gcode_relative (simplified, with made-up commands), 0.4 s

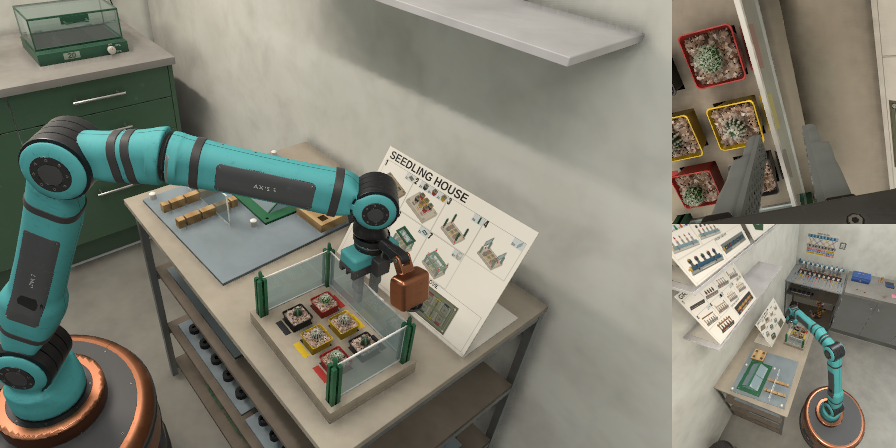R 569 -588 115, 0 0 -100, 98 -18 0, 30. Base. Camera -60 -1062 865, 60 54 -60, 69 -72 4

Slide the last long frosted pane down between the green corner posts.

G91 G1 X0.0 Y4.9 Z30.4 A0.1 B0.1 C0.0 S30.5
